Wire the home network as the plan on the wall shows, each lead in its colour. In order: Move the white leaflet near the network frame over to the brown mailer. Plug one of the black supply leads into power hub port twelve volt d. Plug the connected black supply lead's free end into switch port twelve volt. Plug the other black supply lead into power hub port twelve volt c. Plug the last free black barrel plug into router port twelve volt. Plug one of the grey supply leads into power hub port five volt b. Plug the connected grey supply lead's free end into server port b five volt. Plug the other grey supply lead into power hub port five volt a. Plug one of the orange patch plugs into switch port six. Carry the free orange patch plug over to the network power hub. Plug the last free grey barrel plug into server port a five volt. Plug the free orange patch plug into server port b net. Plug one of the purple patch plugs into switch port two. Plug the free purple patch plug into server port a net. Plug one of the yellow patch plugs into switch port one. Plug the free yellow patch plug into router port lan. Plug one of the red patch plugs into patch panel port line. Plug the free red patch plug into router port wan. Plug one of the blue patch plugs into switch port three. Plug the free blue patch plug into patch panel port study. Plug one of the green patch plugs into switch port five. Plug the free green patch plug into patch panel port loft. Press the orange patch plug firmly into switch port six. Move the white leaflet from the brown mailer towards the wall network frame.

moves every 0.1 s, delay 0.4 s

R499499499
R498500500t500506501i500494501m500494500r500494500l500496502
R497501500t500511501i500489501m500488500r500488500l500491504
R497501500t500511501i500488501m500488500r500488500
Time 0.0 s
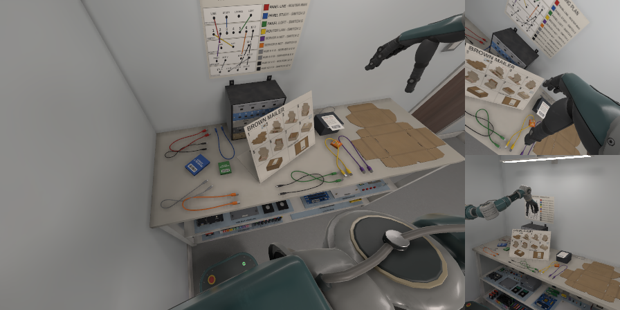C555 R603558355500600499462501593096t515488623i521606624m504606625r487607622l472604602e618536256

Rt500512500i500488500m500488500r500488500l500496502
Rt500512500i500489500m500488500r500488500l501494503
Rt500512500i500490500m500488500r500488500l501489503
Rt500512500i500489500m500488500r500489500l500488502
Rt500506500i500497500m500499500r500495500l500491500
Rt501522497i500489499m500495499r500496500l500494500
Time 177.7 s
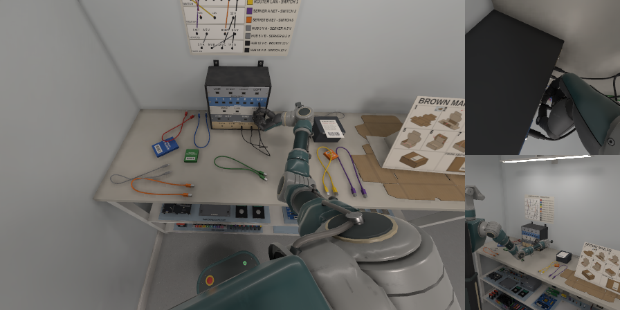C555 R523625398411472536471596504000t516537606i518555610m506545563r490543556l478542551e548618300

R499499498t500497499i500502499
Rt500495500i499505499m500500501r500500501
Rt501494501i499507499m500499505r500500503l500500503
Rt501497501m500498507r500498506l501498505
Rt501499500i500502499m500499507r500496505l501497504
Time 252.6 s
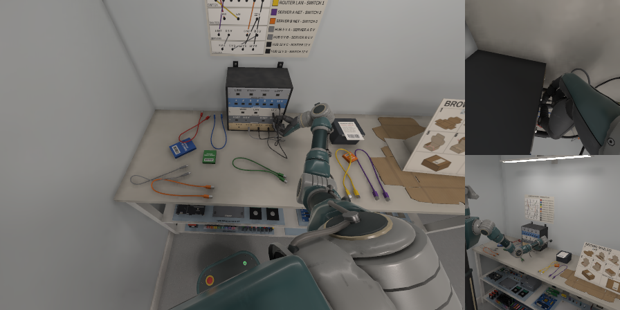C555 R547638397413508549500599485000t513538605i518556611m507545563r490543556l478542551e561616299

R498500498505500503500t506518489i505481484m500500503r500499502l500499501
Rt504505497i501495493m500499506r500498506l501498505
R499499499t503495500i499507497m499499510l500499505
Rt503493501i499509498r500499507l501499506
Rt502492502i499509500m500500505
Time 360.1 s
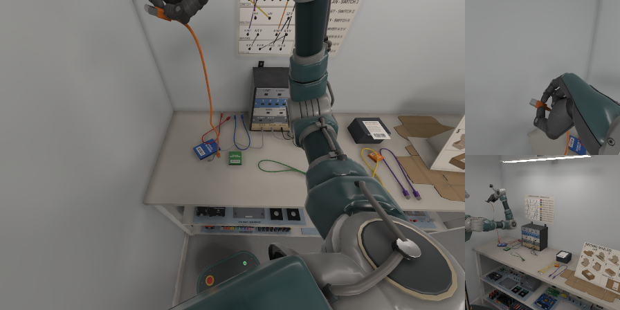C555 R472517327441567456431486571003t518534607i519558609m506545563r490543556l478542550e547569331

hold
hold
hold
hold
hold
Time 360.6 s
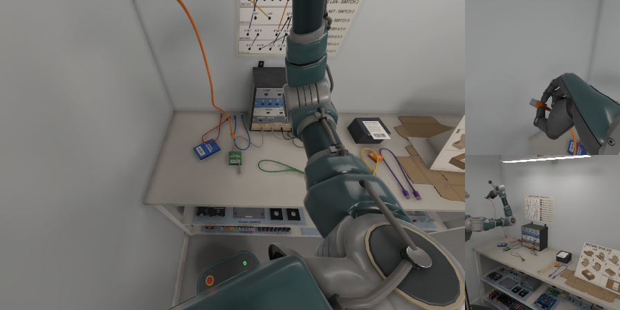C555 R470511328440567456431485571003t518534607i519558609m506545563r490543556l478542550e543561333

hold
hold
hold
hold
hold
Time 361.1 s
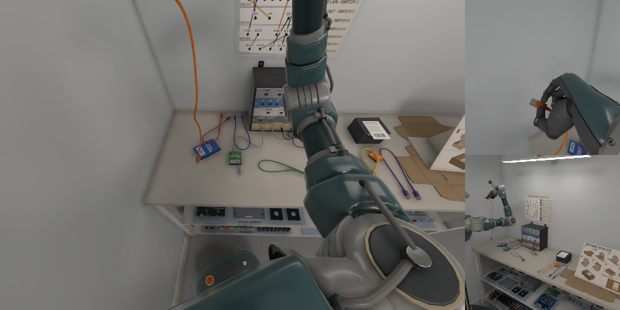C555 R470511328440567456431485571003t518534607i519558609m506545563r490543556l478542550e543561333

hold
hold
hold
hold
hold
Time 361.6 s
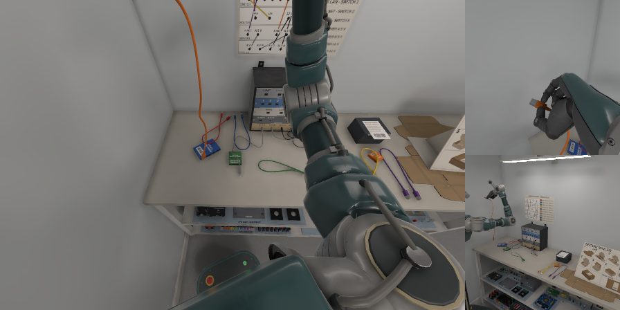C555 R470511328440567456431485571003t518534607i519558609m506545563r490543556l478542550e543561333

hold
hold
hold
hold
hold
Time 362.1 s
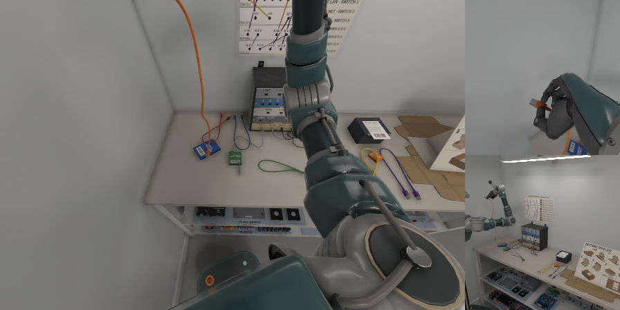C555 R470511328440567456431485571003t518534607i519558609m506545563r490543556l478542550e543561333

hold
hold
hold
hold
hold
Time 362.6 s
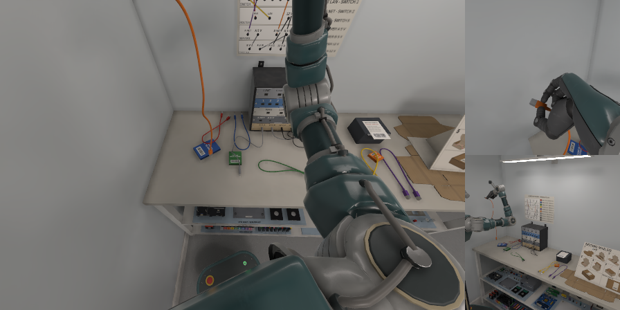C555 R470511328440567456431485571003t518534607i519558609m506545563r490543556l478542550e543561333

hold
hold
hold
hold
hold
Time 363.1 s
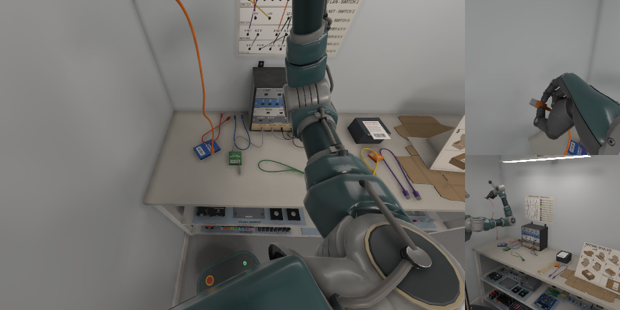C555 R470511328440567456431485571003t518534607i519558609m506545563r490543556l478542550e543561333

hold
hold
hold
hold
hold
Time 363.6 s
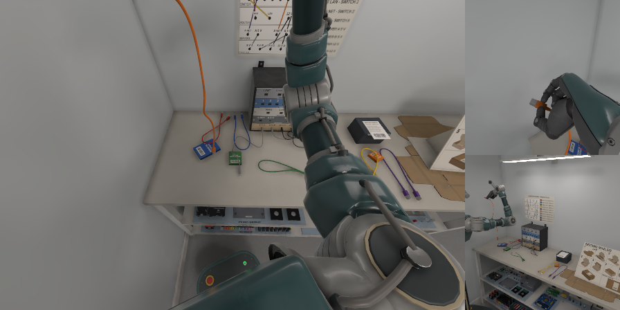C555 R470511328440567456431485571003t518534607i519558609m506545563r490543556l478542550e543561333

hold
hold
hold
hold
hold
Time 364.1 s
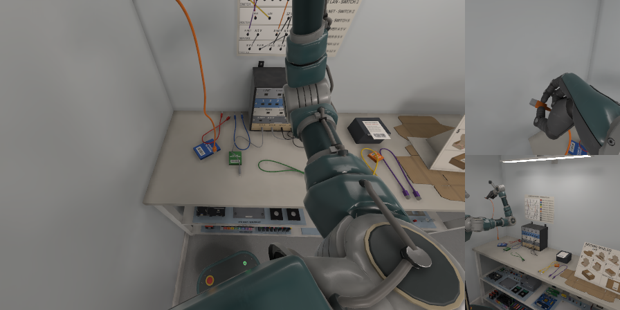C555 R470511328440567456431485571003t518534607i519558609m506545563r490543556l478542550e543561333

hold
R502502494501503496500e511494500
R506504491502507492500e522484499
R509505487502510488500e534473497
R510506485502511485500
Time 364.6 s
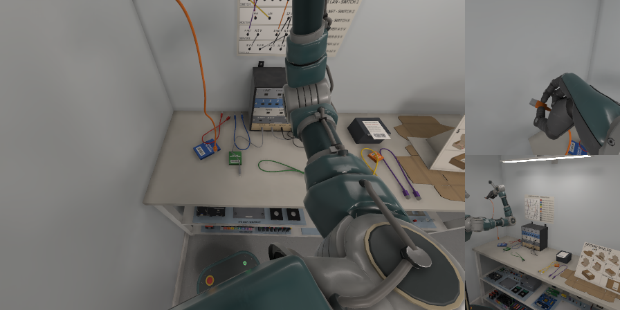C555 R470511328440567456431485571003t518534607i519558609m506545563r490543556l478542550e543561333

R511510484501512484500e533463492
R510511484501512484500e528464491
R512513485501513484500
R510515485500512485500
R508520487498510489500t502518489i503484490
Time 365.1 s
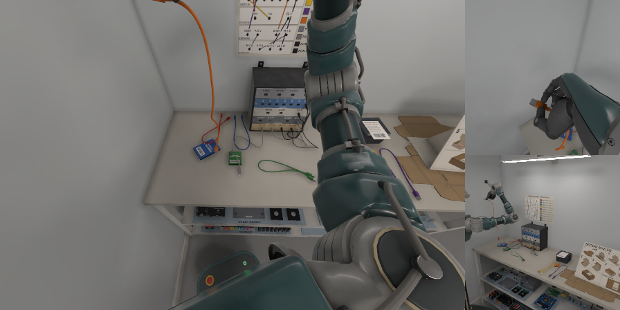C555 R474515323448578466440495580003t518534607i519558609m506545563r490543556l478542550e552551332

R508523489497507496500
R511530493495503507500t502516491i502486492m500500499
R512535494495500515500t502511494i502490495r500500499
R513540495496499517500
R512540494497499516500t502512493i500488493
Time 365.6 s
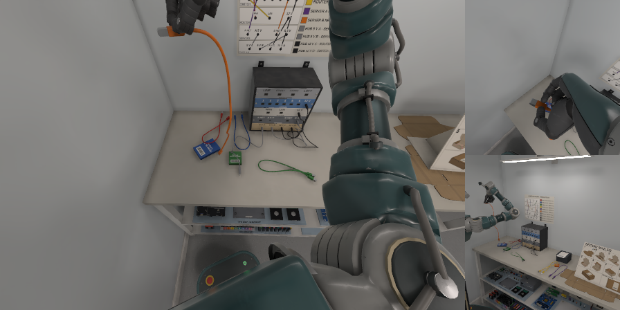C555 R480523317462589474458508591003t518534607i519558609m506545563r490543556l478542550e560539329

R510537494498499514500t502515491i502485491
R509529495499499511500t501517490i501484489m500500501
R509523496500499508500t501516490
R509520497500499507500t500512494i502488493m500500499
R508520497500499507500t500509495i501490494m500500499e530518462
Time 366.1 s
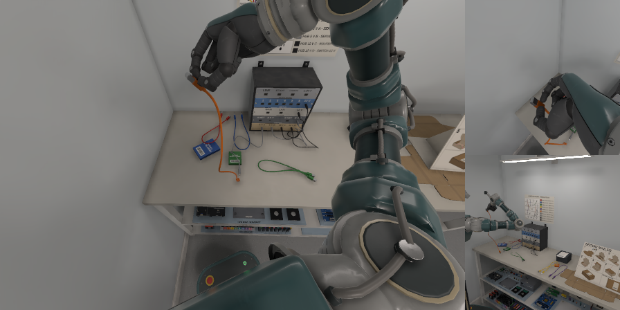C555 R485542315441574468457505590002t520534607i521558609m506545562r490543555l478542550e580561321

R510521496498501505500e522521465
R513524496494504498500m500500501e518511472
R516526497491508491500
R518526498488509488500
R521527498487509487500
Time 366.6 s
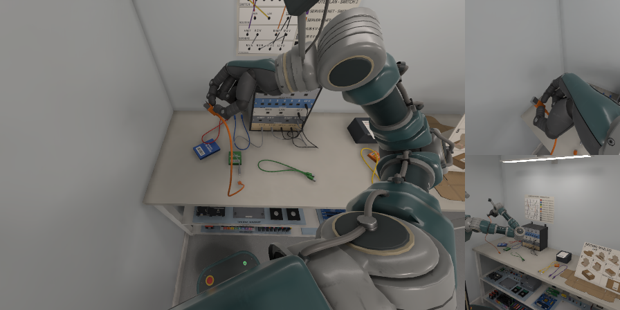C555 R490553313431564467456498590003t520534607i518558610m506545562r490543555l478542550e598573302

R525530499486509488500
R527532498486509488500t500510494i502489493
R528533496485510489500t500512493i503487492
R529533496485510490500t500514492i503486490
R528532498485510491500t501516491i504484489
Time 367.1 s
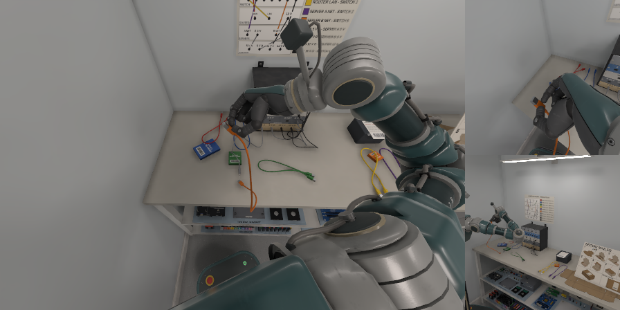C555 R500567313437568464470521593003t520534607i518558610m506545563r490543555l478542550e606573291

R528530500484509491500t501518489i504482487
R529528503484509492500t501519488i504481486
R530527505486510492500
R533527508495510491500e503512474
R536527510504509488500
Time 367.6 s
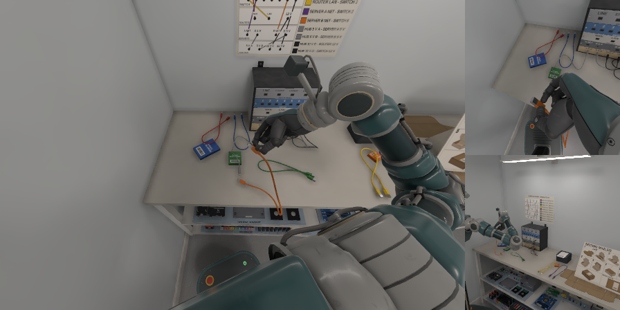C555 R515584312441568456491549587003t519534607i518558609m506545563r490543555l478542550e607585281

R539526512510508485500
R540525516511508484500
R539523520510508483500
R536521524510508483500
R532520527509508482500
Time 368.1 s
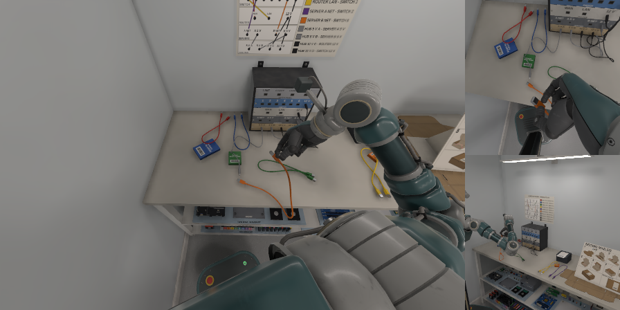C555 R532598316445572458514557581003t519534607i518558609m506545563r490543555l478542550e607592269

R527519528508508483500
R521518528507509485500
R515516527507512489500
R511513524508516494500
R508511521509518499500
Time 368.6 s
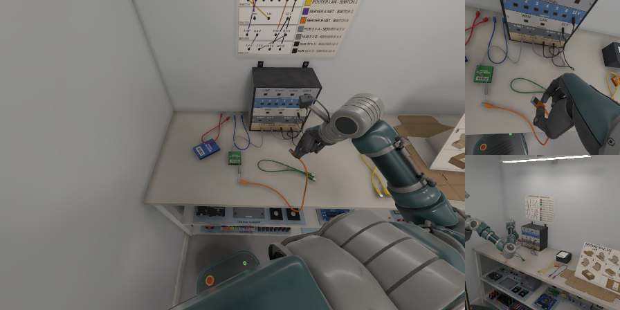C555 R552610328464591478540536584003t519534607i518558609m506545563r490543555l478542550e608594261

R506511518509518501500t500516490i504483488e497506500
R504511518509518501500t499512494i503487492m500500499
R503510520509518500500t499509495i502490493
R502511521509519500500
R500511522509518500500
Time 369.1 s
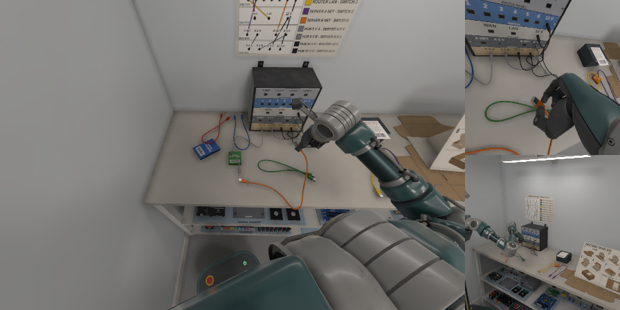C555 R560618341472596497564521574003t519534607i518558609m506545563r490543555l478542550e609591264

R500511522509518500500m500500501
R500511523509518499500
R499512523509518499500
R499512524509517499500
R499512523509517498500
